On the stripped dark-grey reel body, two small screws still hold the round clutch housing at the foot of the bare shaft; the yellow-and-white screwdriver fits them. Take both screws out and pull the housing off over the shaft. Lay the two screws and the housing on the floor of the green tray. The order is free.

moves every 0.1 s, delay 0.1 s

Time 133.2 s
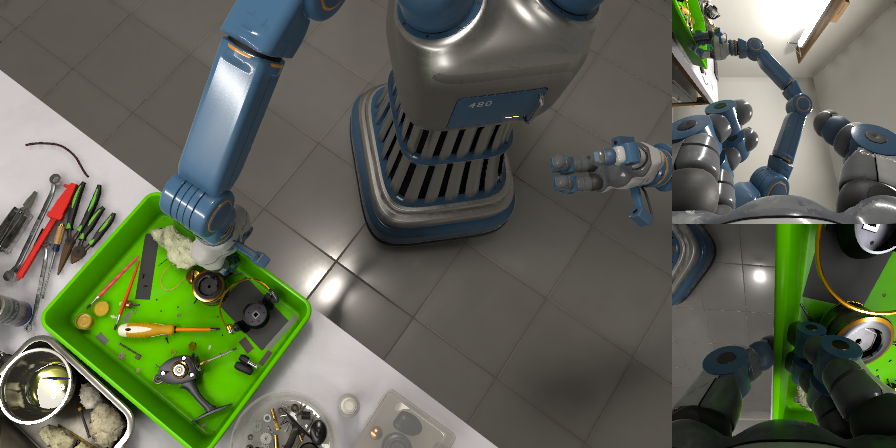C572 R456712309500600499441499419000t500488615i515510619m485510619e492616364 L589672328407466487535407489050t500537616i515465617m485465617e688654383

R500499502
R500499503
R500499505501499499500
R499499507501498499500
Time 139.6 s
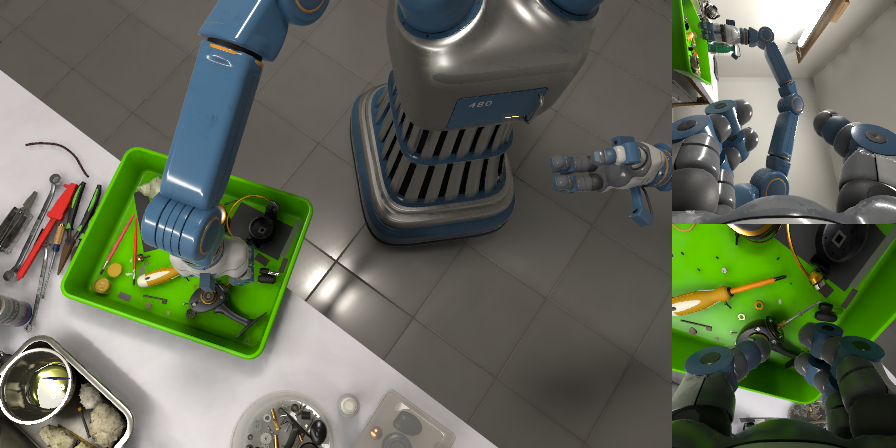C572 R456701296500600500600500509022t500477616i515521617m485521617e485624365 L589672328407466487535407489050t500537616i515465617m485465617e688654383

R503501477500470500500
R502501478500472500500
R502500482499477500500
R502500487499484501500
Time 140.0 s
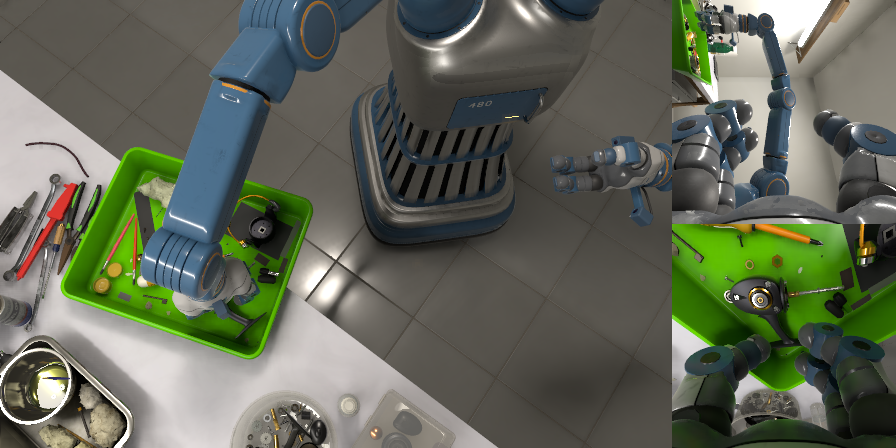C572 R457701286500600500585500552022t500477616i515521617m485521617e487637356 L589672328407466487535407489050t500537616i515465617m485465617e688654383

R501500493500491501500
R501500497
hold
hold
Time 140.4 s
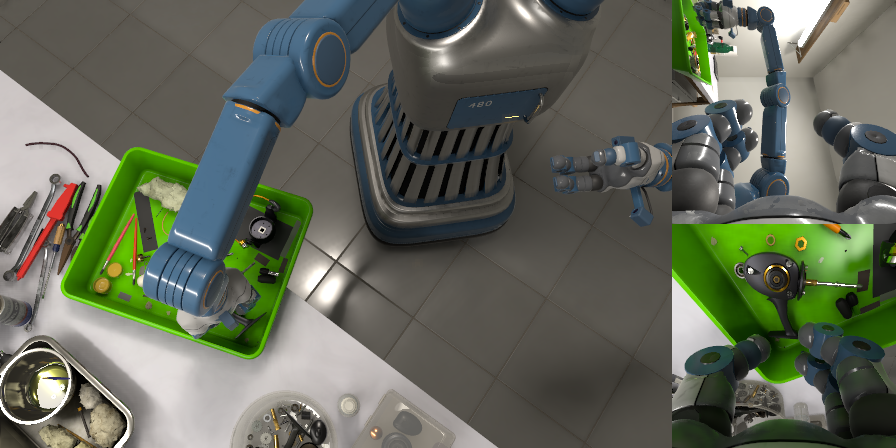C572 R458701282500600500576500565022t500477616i515521617m485521617e490643352 L589672328407466487535407489050t500537616i515465617m485465617e688654383

hold
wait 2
R499500500
hold
hold
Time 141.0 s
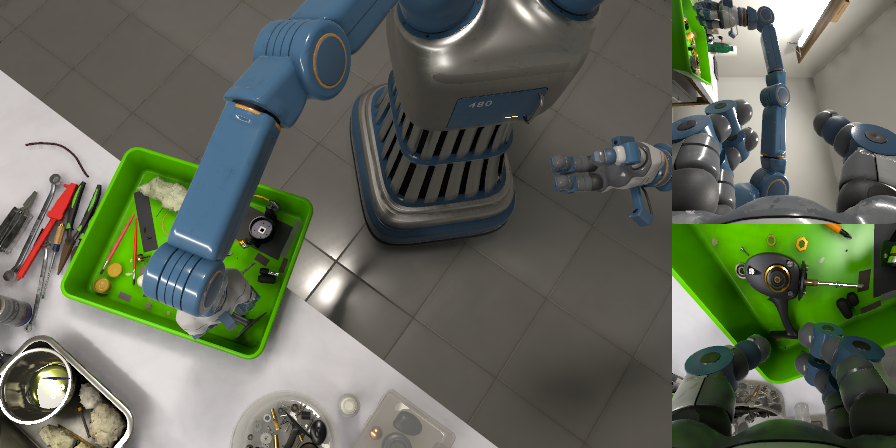C572 R457701282499600500576500565022t500477616i515521617m485521617e490643352 L589672328407466487535407489050t500537616i515465617m485465617e688654383

hold
R500504500500499500500t500501500i500499500
R500510501t500503499i500497499m500498499
R500516501t500501500i500499500m500499500
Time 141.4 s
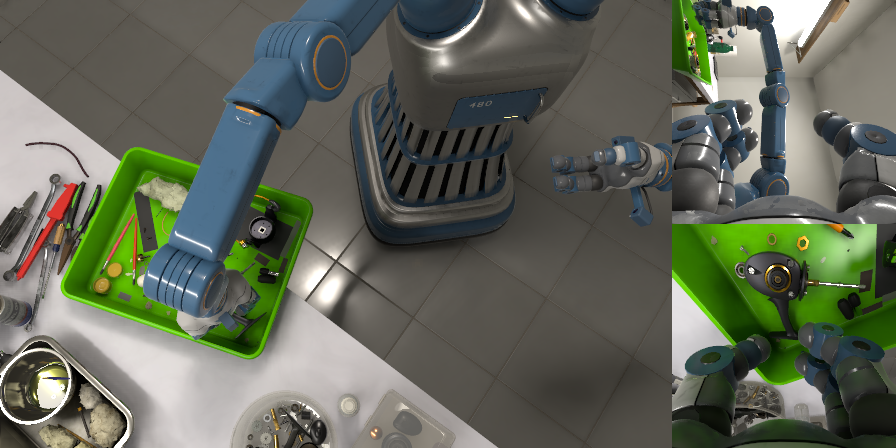C572 R457703282499600500575500566021t500477616i515521617m485521617e490644352 L589672328407466487535407489050t500537616i515465617m485465617e688654383

R500518501
R500519501500500499500m500500501
R500519501i500501500
R500517501
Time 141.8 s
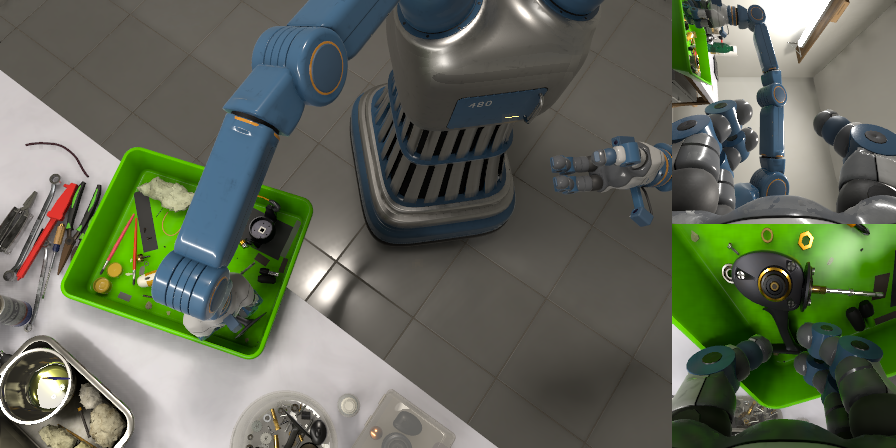C572 R457711282500600500575500566019t500478616i515520617m485520617e489647352 L589672328407466487535407489050t500537616i515465617m485465617e688654383

R500516501
R500512500
R500508500
hold
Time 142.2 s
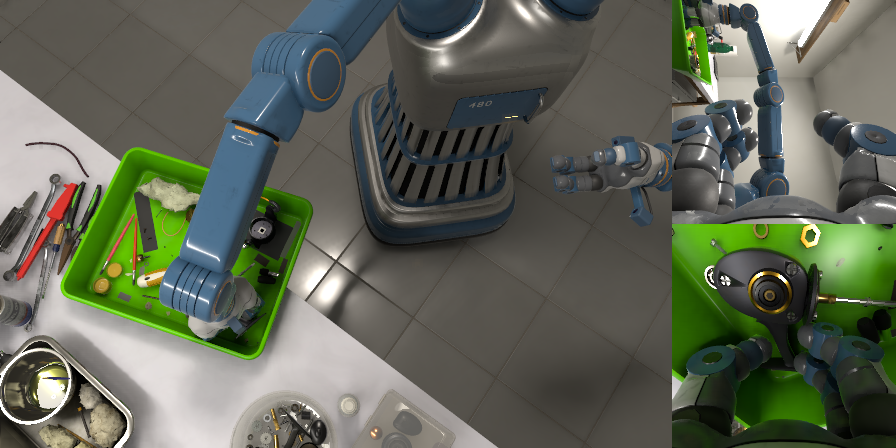C572 R457717282500600500576500566020t500478616i515521617m485520618e488650352 L589672328407466487535407489050t500537616i515465617m485465617e688654383

hold
hold
R500501501t500499501
R500502501
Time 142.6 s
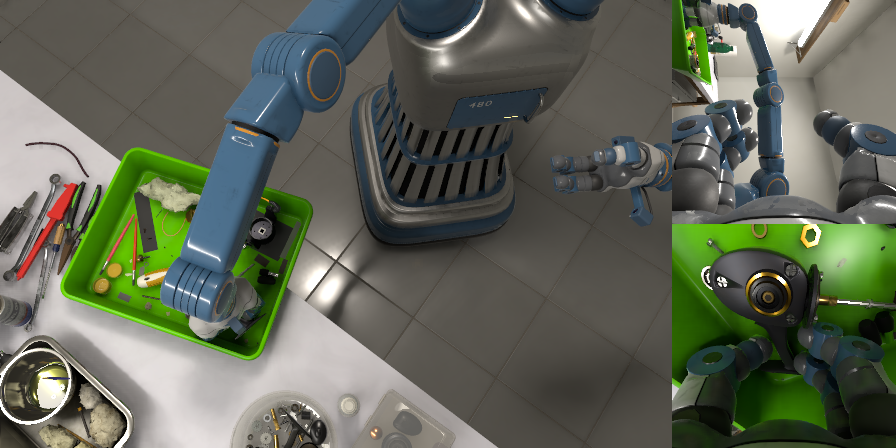C572 R457718282500600500576500566020t500478616i515521617m485520618e488650352 L589672328407466487535407489050t500537616i515465617m485465617e688654383

hold
R500501500
R500502500
R500504500
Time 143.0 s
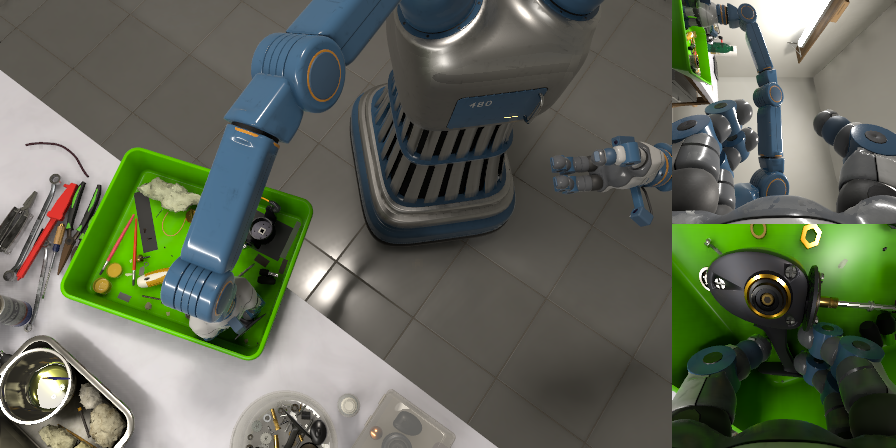C572 R457718283500600500576500566020t500478616i515521617m485520618e488650352 L589672328407466487535407489050t500537616i515465617m485465617e688654383

R500504500
R500503500t500500499
Rm500500499
hold
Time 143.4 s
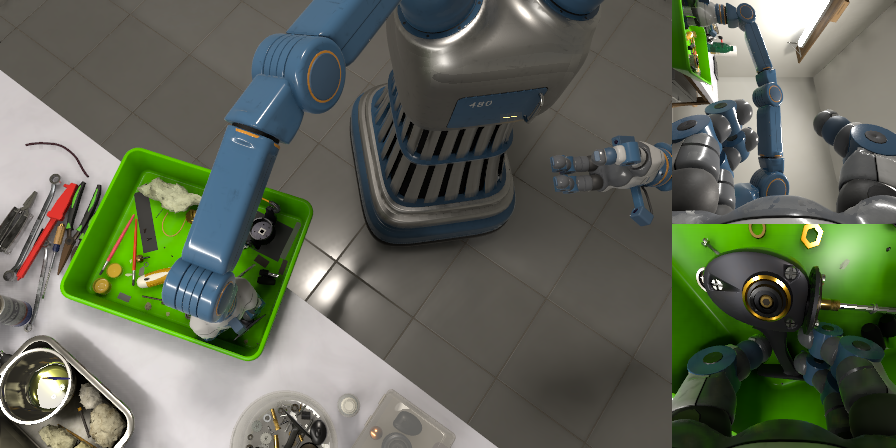C572 R457719283500600499576500566020t500478616i515521617m485520618e488651352 L589672328407466487535407489050t500537616i515465617m485465617e688654383

Rt500499500
hold
hold
Ri500496500m500496500
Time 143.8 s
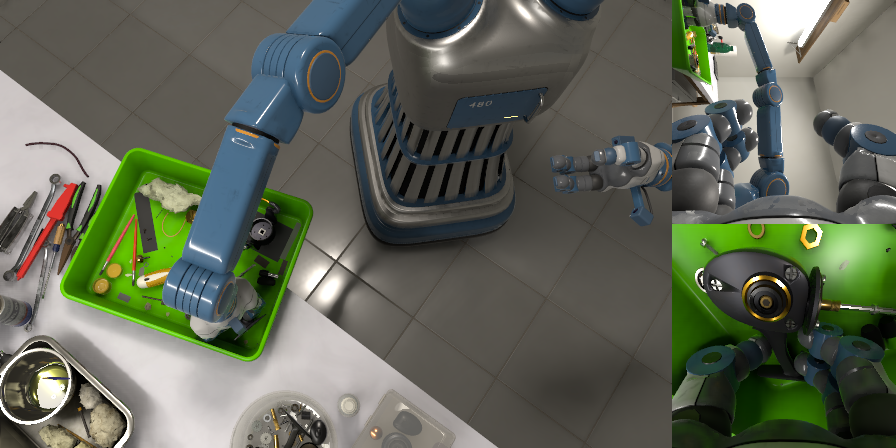C572 R457719282500600499576500566020t500478615i515521617m485521617e488651352 L589672328407466487535407489050t500537616i515465617m485465617e688654383

hold
R501503501i500495500m500498500
Ri500495500m500502500
Ri500495500
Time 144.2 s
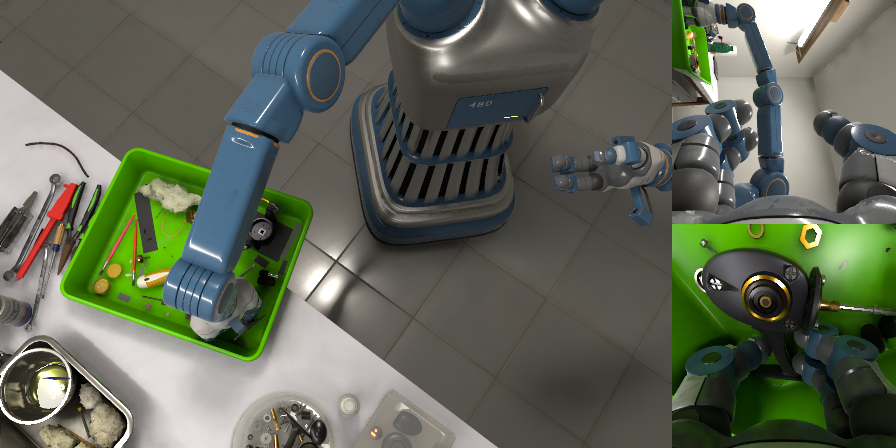C572 R457719283500600499576501566018t500478615i515517617m485519617e488650352 L589672328407466487535407489050t500537616i515465617m485465617e688654383

R500503500i500494502
Ri500494502
R500503500i500493501
hold
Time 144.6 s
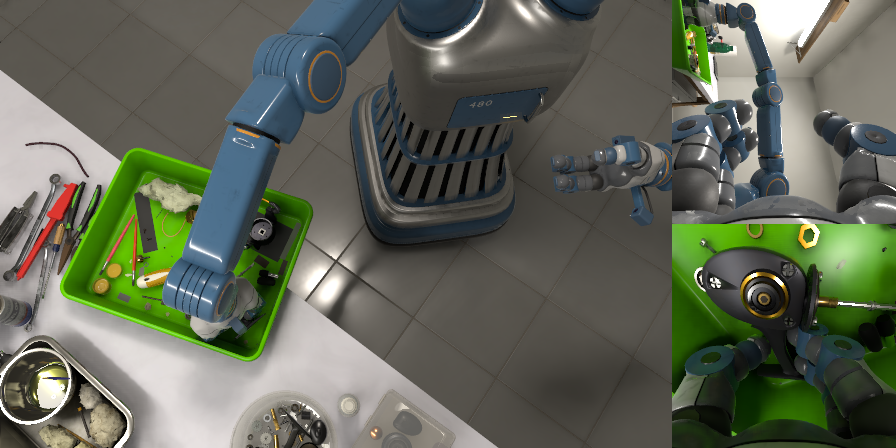C572 R458719283500600500576500565016t500477616i515511619m485521617e488651352 L589672328407466487536407489050t500537616i515465617m485465617e688654383

R499504500i500497500
Rt500507497i500497497m500495498
R499503500t500513493i500492494m500490495
Rt500517490i500488491m499487493
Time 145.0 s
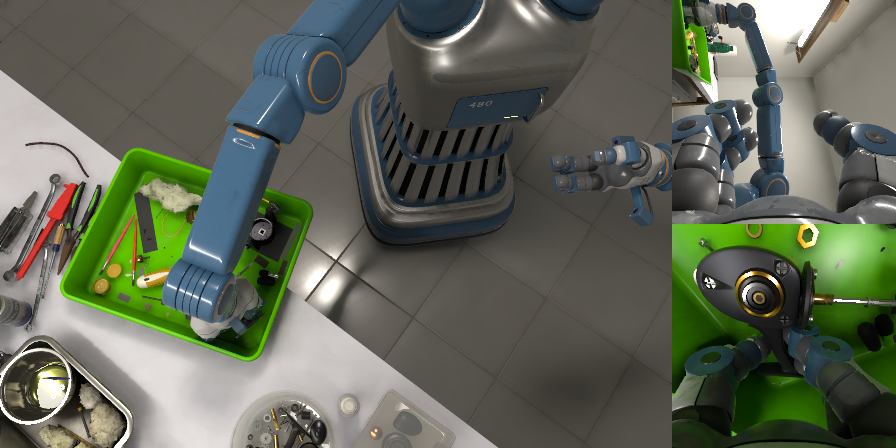C572 R458719283500600500576500566013t500478615i515508619m486520617e489651352 L589672328407466487536407489050t500537616i515465617m485465617e688654383

Ri500487491
R499503500t500513493i500485491m498491496
Rt500512493
Ri500485490
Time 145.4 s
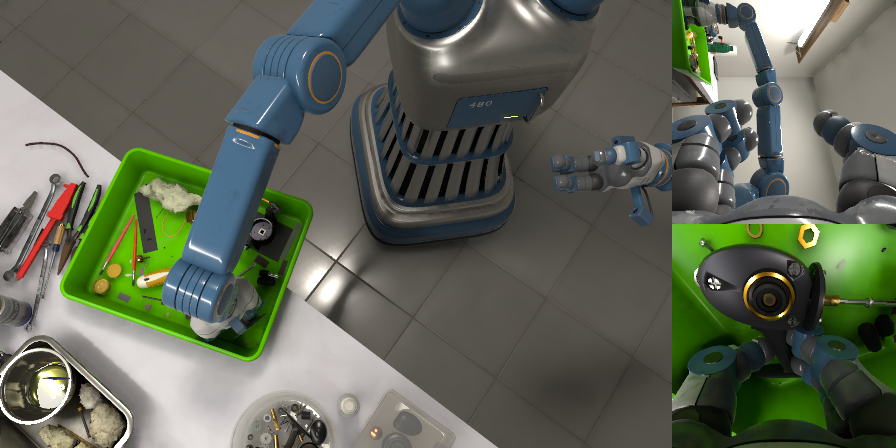C572 R457719283500600500575500566009t500481614i515509619m486517616e489651352 L589672328407466487536407489050t500537616i515465617m485465617e688654383

Rm498491495
hold
hold
R499502500
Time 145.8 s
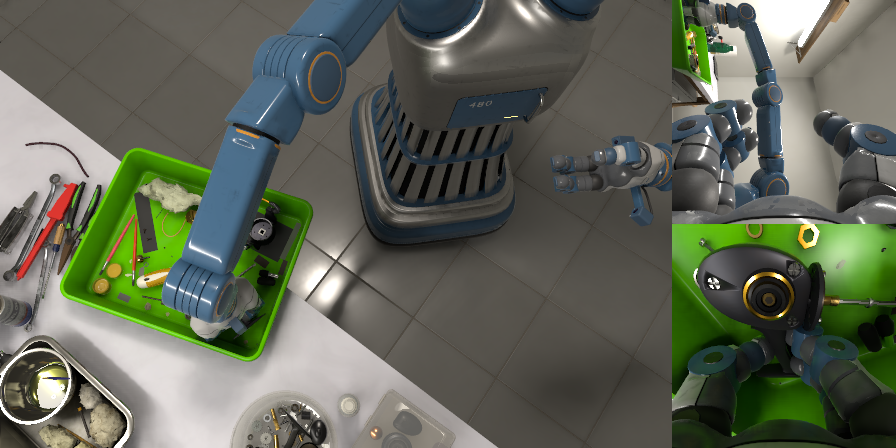C572 R458719283500600500575500566009t500481614i515509619m486517616e489651352 L589672328407466487536407489050t500537616i515465617m485465617e688654383

R499500500
R499497500
R500494500
R500491500
